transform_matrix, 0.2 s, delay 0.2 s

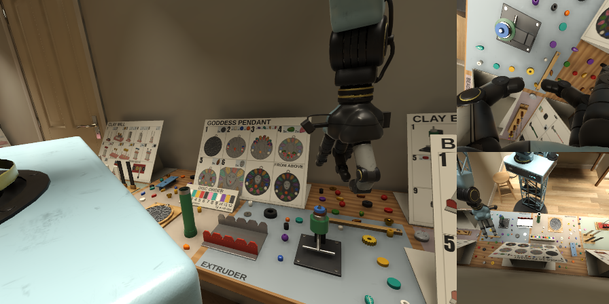R 620 21 930, 4 0 -100, 71 71 3, 27, tips 0 -26 157, 30 120 161, 0 24 160, -30 123 158. Camera 153 -163 1141, 59 77 -26, 78 -62 -8
matrix: -0.705 0.708 0.043 0.620 0.709 0.705 0.005 0.021 -0.027 0.034 -0.999 0.930; gripper: 0.027; thumb: 0.000 -0.026 0.157; index: 0.030 0.120 0.161; middle: 0.000 0.024 0.160; ring: -0.030 0.123 0.158

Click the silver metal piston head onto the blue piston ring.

matrix: -0.955 0.290 0.068 0.739 0.292 0.956 0.024 0.032 -0.058 0.043 -0.997 0.899; thumb: 0.000 -0.026 0.158; index: 0.030 0.123 0.158; ring: -0.030 0.124 0.157
